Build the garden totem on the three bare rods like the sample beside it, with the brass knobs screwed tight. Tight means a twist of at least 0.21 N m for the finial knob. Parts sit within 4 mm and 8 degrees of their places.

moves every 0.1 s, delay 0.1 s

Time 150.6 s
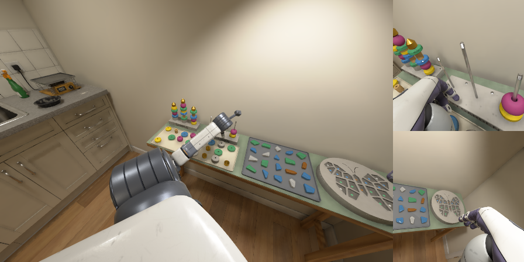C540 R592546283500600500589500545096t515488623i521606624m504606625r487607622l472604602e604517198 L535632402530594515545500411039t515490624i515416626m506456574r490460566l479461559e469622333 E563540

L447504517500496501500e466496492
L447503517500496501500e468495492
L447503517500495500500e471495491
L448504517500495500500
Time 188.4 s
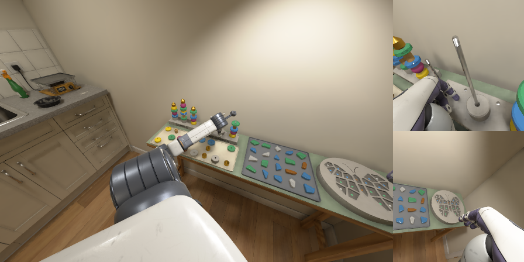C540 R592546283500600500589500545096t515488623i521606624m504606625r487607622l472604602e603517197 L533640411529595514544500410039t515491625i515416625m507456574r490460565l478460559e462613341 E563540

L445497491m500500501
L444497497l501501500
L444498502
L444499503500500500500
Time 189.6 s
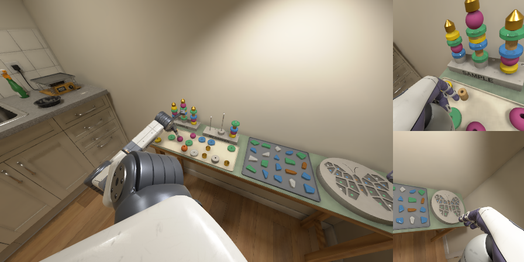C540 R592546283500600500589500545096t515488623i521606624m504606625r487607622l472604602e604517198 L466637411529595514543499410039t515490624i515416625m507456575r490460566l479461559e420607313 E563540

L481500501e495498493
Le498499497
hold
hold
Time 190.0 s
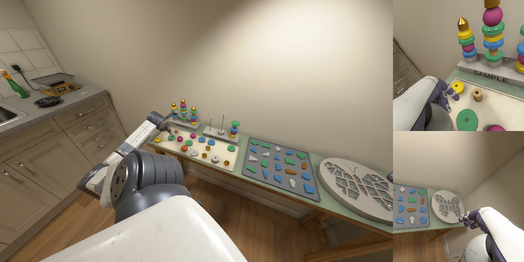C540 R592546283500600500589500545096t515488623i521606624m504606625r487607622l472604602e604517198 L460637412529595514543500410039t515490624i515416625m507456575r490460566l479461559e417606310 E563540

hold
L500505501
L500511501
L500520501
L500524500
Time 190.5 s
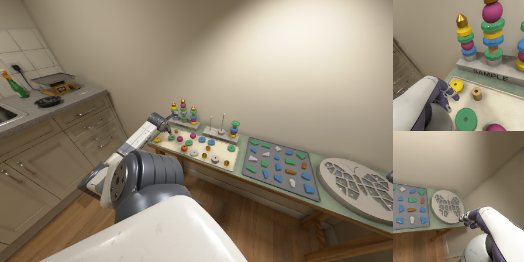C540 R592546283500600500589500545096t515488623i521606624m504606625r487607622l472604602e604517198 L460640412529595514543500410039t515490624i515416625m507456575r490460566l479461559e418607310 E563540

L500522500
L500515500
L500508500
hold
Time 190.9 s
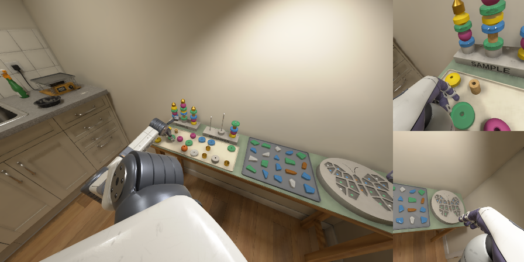C540 R592546283500600500589500545096t515488623i521606624m504606625r487607622l472604602e604517198 L460647412529595514543500410039t515490624i515416625m507456575r490460566l479461559e420610308 E563540

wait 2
Lt500496500i500505500
hold
Lt500496500i500505500
Lt500496500i500505500
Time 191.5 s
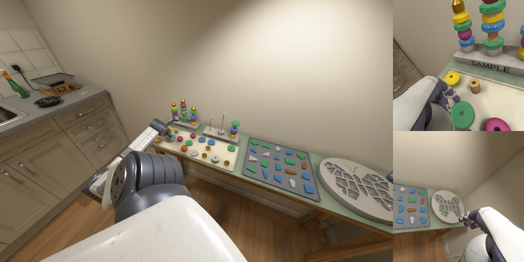C540 R592546283500600500589500545096t515488623i521606624m504606625r487607622l472604602e604517198 L460647412529595514543500410034t515487625i515421625m507456575r490460566l479461559e420610308 E563540

Li500505500
Lt500496500i500505500
Lt500496500i500505500
Lt500500499i500501500
Lt500496499i500505499m500500499r500500499
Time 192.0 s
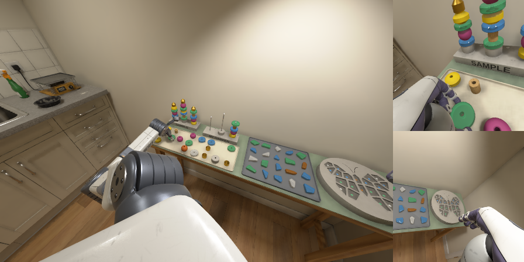C540 R592546283500600500589500545096t515488623i521606624m504606625r487607622l472604602e604517198 L460647412529595514543500410028t515484625i515425626m507456575r490460566l479461559e420610308 E563540

Lt501491499i501509498m500500497r500500497l500500498
Ll501500497
Lt501490499i501509499m500500497r500500497
Lm500500497r500500497l501499497
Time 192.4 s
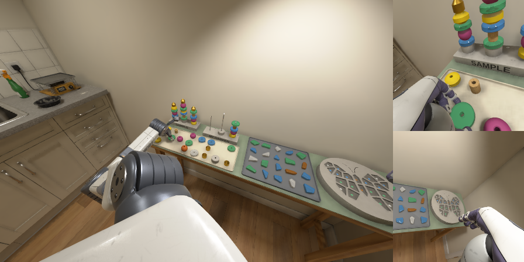C540 R592546283500600500589500545096t515488623i521606624m504606625r487607622l472604602e604517198 L460648412529595514543500410027t515483624i515427625m507456572r490460564l479461558e420610308 E563540

Lm500500497r500500497
Lm500500497r500500497l500500498
L500499500m500500497r500500497l500500498
L501492500
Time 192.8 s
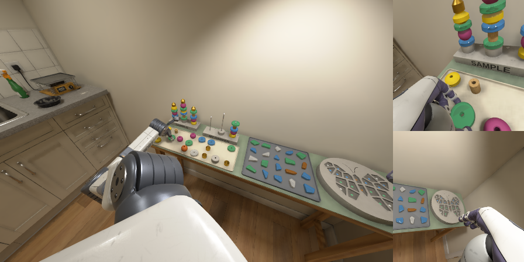C540 R592546283500600500589500545096t515488623i521606624m504606625r487607622l472604602e604517198 L460647412529595514543500410027t515483624i515427626m507456568r490460560l479460555e420610308 E563540

L503484500t500491499m500500497r500499498l500499498e496494504
L515474501e498493511
L529469502m500500497e503493519
L542466503t501491499m500499498r499499499l500499499e509494526
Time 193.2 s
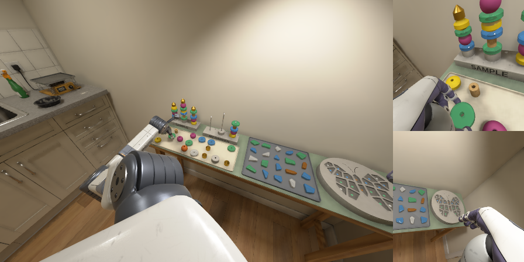C540 R592546283500600500589500545096t515488623i521606624m504606625r487607622l472604602e604517198 L462642412529595514544500410027t515483624i515427626m507456565r490460558l479460552e419608310 E563540

L547468503500500500500e513494531
L550469503e516492534
L550469503r500499499l500499499e518489537
L550469503e520486538
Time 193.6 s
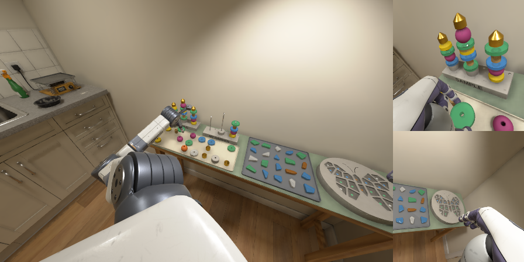C540 R592546283500600500589500545096t515488623i521606624m504606625r487607622l472604602e603517198 L480629413529595514544500410027t515483624i515427626m507455563r490459557l478459551e424606322 E563540

L550469503e521482539
L551469503r500498499e523477540
L551469503e524473540
L550470503e525468539
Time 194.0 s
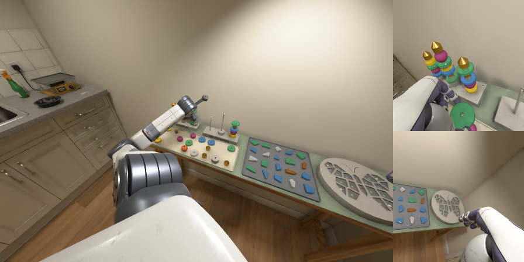C540 R592546283500600500589500545096t515488623i521606624m504606625r487607622l472604602e604517198 L500617414529594514544500410027t515483624i515427626m507455563r490458556l478458551e433599338 E563540

L549470503e525462537
L544472503e523459532
L538476502e520458526
L534480501e518460521
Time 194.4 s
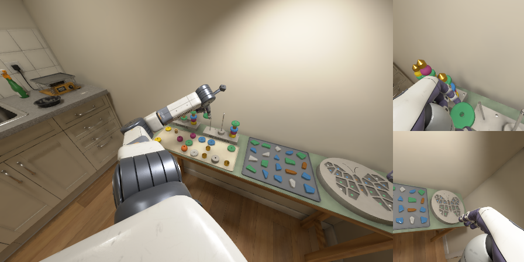C540 R592546283500600500589500545096t515488623i521606624m504606625r487607622l472604602e603517197 L519605415529595514544500410027t515483624i515427626m507455563r490457555l478458551e443584352 E563540

L529486502e519476515
L527490502e527503510
L528493502e534522506
L529494501e535523504
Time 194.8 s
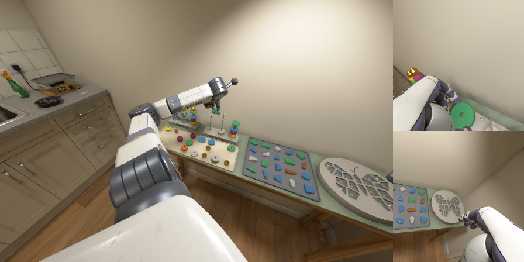C540 R592546283500600500589500545096t515488623i521606624m504606625r487607622l472604602e604517198 L531599416529595514544500410027t515483624i515427626m507455563r490457555l478458550e452574359 E563540

L526497501e529512504
L520499501
L511500501
L504500500
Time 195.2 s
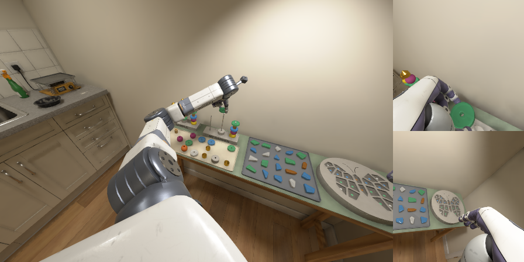C540 R592546283500600500589500545096t515488623i521606624m504606625r487607622l472604602e603517198 L541597416529595514544500410027t515483624i515427626m507455563r490457555l478458550e464580361 E563540

hold
hold
L500503500
L500507500
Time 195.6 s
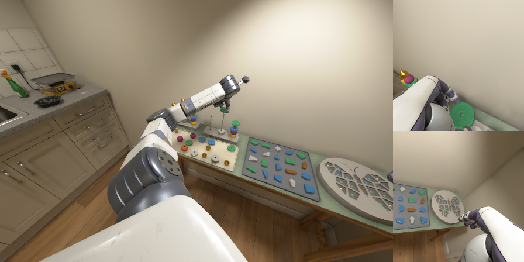C540 R592546283500600500589500545096t515488623i521606624m504606625r487607622l472604602e604517198 L543597416529595514543500410027t515483624i515427626m507455563r490457555l478458550e465581361 E563540

L500510500
L500512500
L500515500
L500519500
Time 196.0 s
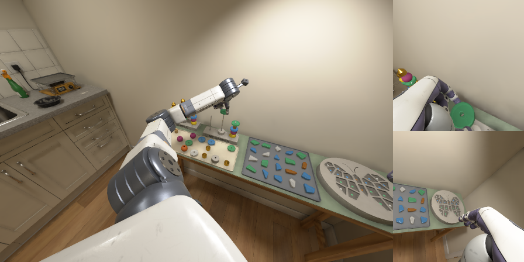C540 R592546283500600500589500545096t515488623i521606624m504606625r487607622l472604602e603517198 L543601416530595514543500410027t515483624i515427626m507455563r490457555l478458550e465582360 E563540

L500528500
L501537500
L500542500
L500543500e495511494
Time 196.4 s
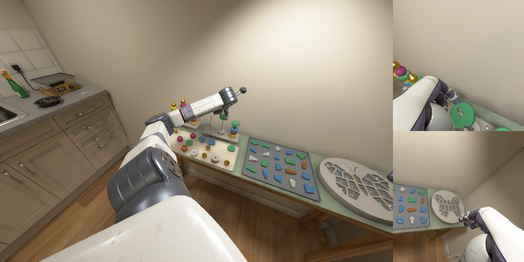C540 R592546283500600500589500545096t515488623i521606624m504606625r487607622l472604602e604517198 L543612416530594514543500410027t515483624i515427626m507455563r490457555l478458550e463585359 E563540

L500542499e496510494
L500540499
L500531500
L500520500
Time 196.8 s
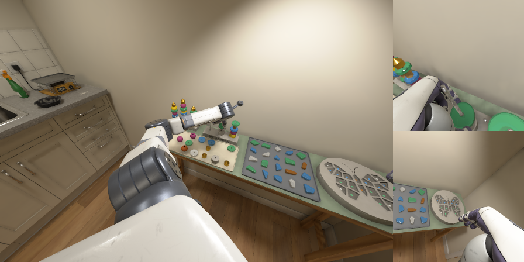C540 R592546283500600500589500545096t515488623i521606624m504606625r487607622l472604602e604517198 L543629416529595514543500410027t515483624i515427626m507455563r490457555l478458550e462591356 E563540

L500509500
hold
L500499500
hold
hold
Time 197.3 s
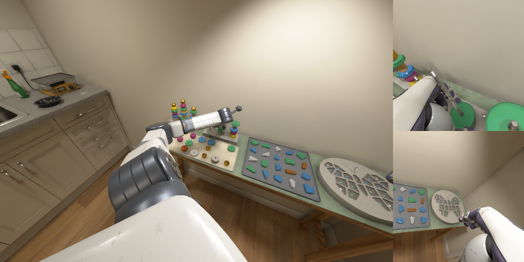C540 R592547283500600500589500545096t515488623i521606624m504606625r487607622l472604602e604517198 L543634416530595514543500410027t515483624i515427626m507455563r490457555l478458550e462593355 E563540

Lt501496499i501505499
Lt501500500i500501500
Lt500502500i500498500
L500500500t500504500i500496500
Lt500507500i500491500m500501503r500501502l500501501
Lt500505500m500501507r500504504l501503503
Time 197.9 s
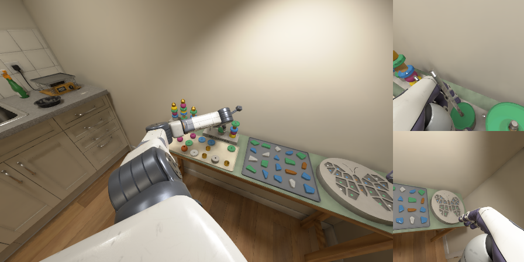C540 R592547283500600500589500545096t515488623i521606624m504606625r487607622l472604602e604517198 L543634416530594514543500410031t515486624i515425626m507455563r490457555l478458550e462593355 E563540

Lt500501500i500495500m500502507r500501505l500502504
Li500499500m500500506r500501503l501502504
L496500498m499500504r500500506l501500505
L488499494m499500503
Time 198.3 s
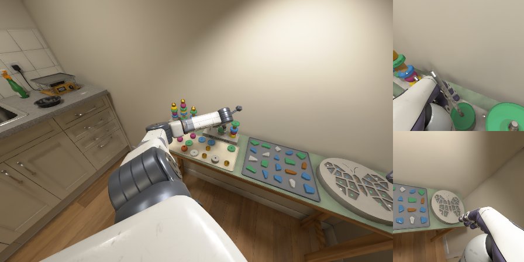C540 R592547283500600500589500545096t515488623i521606624m504606625r487607622l472604602e604517198 L543634416530594514543500410037t515489624i515417626m507457571r490459560l478461555e462593355 E563540

L476498489m500500502r500500504
L463498484r500500502l500500502e458459503
L457498484e457427508
L459498490500501500500e472403511
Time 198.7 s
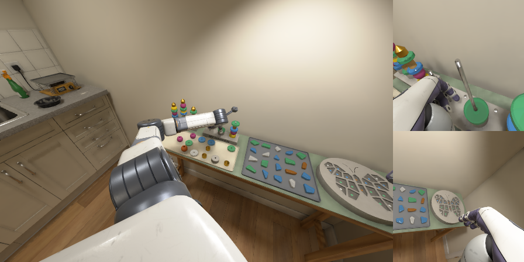C540 R592547283500600500589500545096t515488623i521606624m504606625r487607622l472604602e603517197 L534634412530594514544500410037t515489624i515417626m506457574r490459565l479461559e452585355 E563540

L465500496e495397509
L467501500e511409504
L457501508e509427496
L447502515e504445491
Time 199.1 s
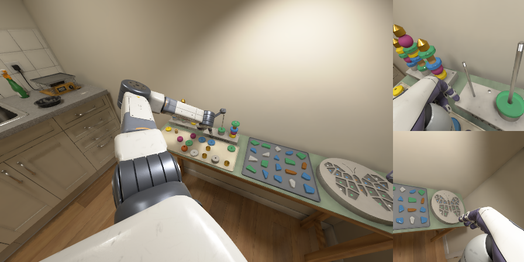C540 R592546283500600500589500545096t515488623i521606624m504606625r487607622l472604602e604517198 L519634410530594515543500410037t515489624i515417626m506456574r490460566l479461559e447548359 E563540

L440502519e501457489
L440503518
L441503518
L443503518
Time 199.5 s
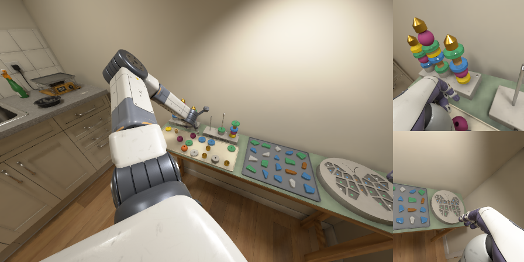C540 R592546283500600500589500545096t515488623i521606624m504606625r487607622l472604602e604517198 L497635417530594514543500410037t515489624i515417626m506456574r490460566l479461559e448529355 E563540

L443503518
L445503517e485501493
L455503513e484505494
L470503509e486506495
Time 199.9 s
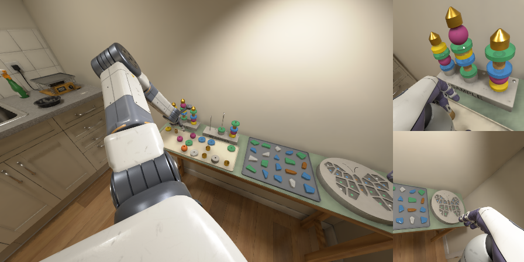C540 R592546283500600500589500545096t515488623i521606624m504606625r487607622l472604602e603517197 L474636424530594514543500410037t515489624i515417626m506456574r490460566l479461560e443526352 E563540

L485501505e492504497
hold
L500500500
hold
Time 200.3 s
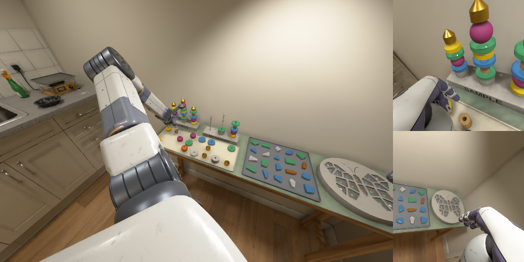C540 R592546283500600500589500545096t515488623i521606624m504606625r487607622l472604602e604517198 L466636427530594514543500410037t515489624i515417626m506456574r490460566l479461560e440528351 E563540

hold
L500505499t500489500i500510500
L500510499i500511500
L500517499t500497500i500502500
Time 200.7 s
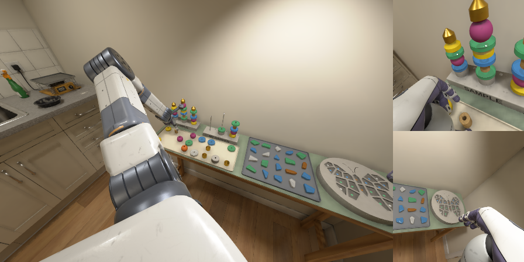C540 R592546283500600500589500545096t515488623i521606624m504606625r487607622l472604602e604517198 L466637426530594514543500410029t515484624i515423626m506456574r490460566l479461560e439528351 E563540

L501521500500499500500t500493499i501506499m500500498r500500498l500500498
L500519500t500501500i500503499m500500501r500501500l500501500
L500514500t500496500i500508499m500500499r500500499l500500499
Lt500499500i500501500m500500501r500500501l500500501
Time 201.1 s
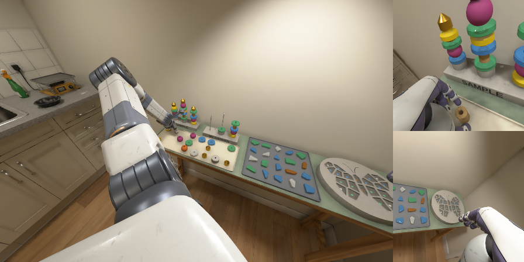C540 R592546283500600500589500545096t515488623i521606624m504606625r487607622l472604602e604517197 L466645426529595514544500410021t515479624i515429625m507457573r490460565l479461559e439534352 E563540

L500502500t500497500i500503500
Lt500500501i500498500
hold
Lt500501500
Lt500493500i500503501
hold
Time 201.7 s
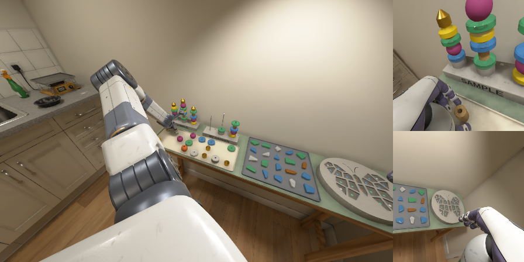C540 R592546283500600500589500545096t515488623i521606624m504606625r487607622l472604602e604517198 L466646426530594514544500410020t515478625i515429625m507457574r490460566l478461559e439536353 E563540

Lt500494500i500504500
Lt500494500i500506500
Lt500495500i500506500
Lt500495500i500506500
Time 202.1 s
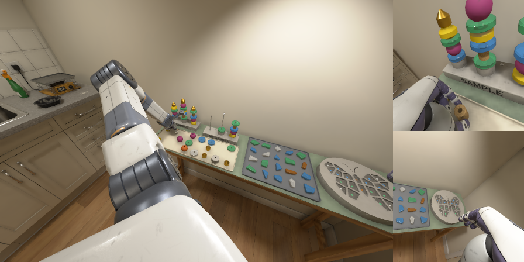C540 R592546283500600500589500545096t515488623i521606624m504606625r487607622l472604602e604517198 L466646426530594514544500410010t515470625i515434626m507457574r490460566l478461559e439536353 E563540

Lt500496498i500504498
Lt500492497i501508497m500500498r500500498l501500498
Lt501487496i502512496m500500497r500500497
Lt501488496i502511497m500500497l501499497
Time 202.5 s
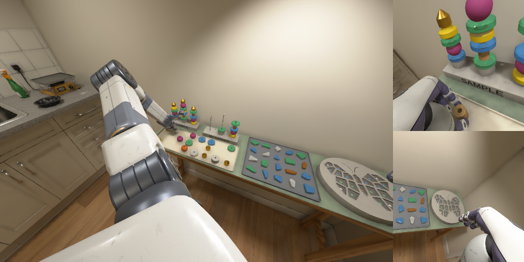C540 R592546283500600500589500545096t515488623i521606624m504606625r487607622l472604602e604517198 L466646426530594514544500410007t515469624i515436625m507456573r490460565l479461558e439536353 E563540

L500496500m500500497r500500497
L501489500m500500497r500500497l501500498
L508480499t501489497m500500497r500500497l500500498
L519472498
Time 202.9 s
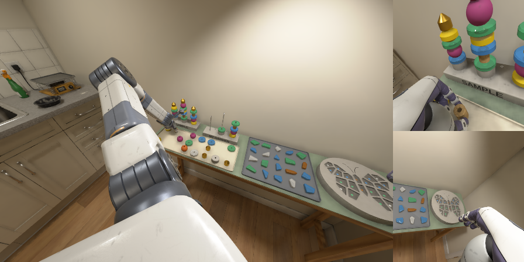C540 R592546283500600500589500545096t515488623i521606624m504606625r487607622l472604602e604517197 L466643426529594514544500410007t515468624i516436625m507456569r490460561l479460556e439534352 E563540

L531468496m500500497r500500497l500500498
L541467495e514476498
L546469494m500500497r500499497l500499498e515478499
L547470494
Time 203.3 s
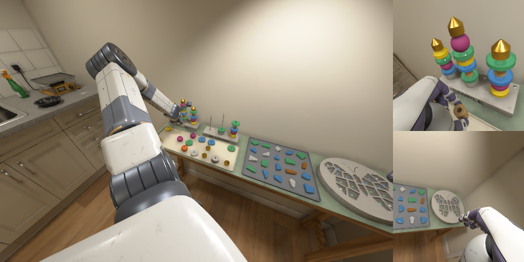C540 R592546283500600500589500545096t515488623i521606624m504606625r487607622l472604602e604517198 L479630425529594515544500410007t515468624i516436625m507456566r491460558l479460553e442526351 E563540

L547469494m500499498l500499498
L546469494m500499498r499499499l500499499
L546469495e512491501
L547470495e514493502
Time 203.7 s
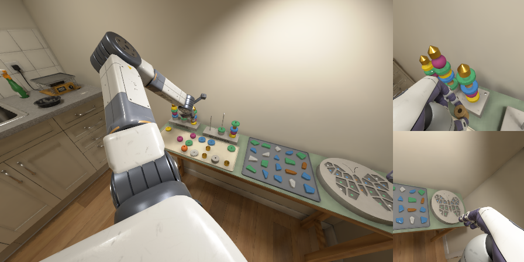C540 R592546283500600500589500545096t515488623i521606624m504606625r487607622l472604602e604517198 L498618422529595514544500410007t515468624i516436625m507455563r490459556l478459551e447520351 E563540

L547470495r500498499
L547469494
L547469494e518496505
L547469495e524493505
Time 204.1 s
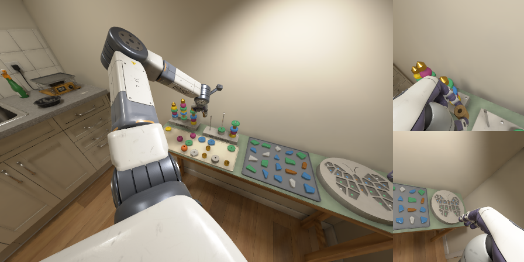C540 R592546283500600500589500545096t515488623i521606624m504606625r487607622l472604602e603517198 L517606419529595514544500410007t515468624i516436625m507455563r490457556l478458551e452518352 E563540

L548473495e530492505
L549481494e535493505
L544489495e535494504
L533496496
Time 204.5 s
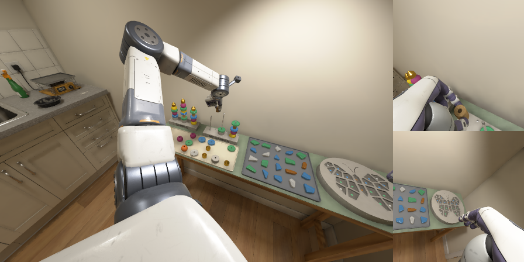C540 R592546283500600500589500545096t515488623i521606624m504606625r487607622l472604602e604517198 L536597417529595514544500410007t515468624i516436625m507455563r490457556l478458551e464515354 E563540

L519500498
L507501499
L501500500
hold
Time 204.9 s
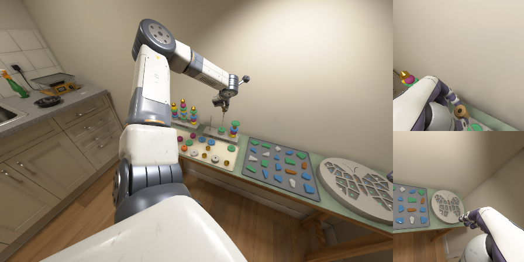C540 R592546283500600500589500545096t515488623i521606624m504606625r487607622l472604602e603517198 L543596416529595514544500410007t515468624i516436625m507455563r490457556l478458551e472514355 E563540

hold
L500502499
L500505499
L500509499
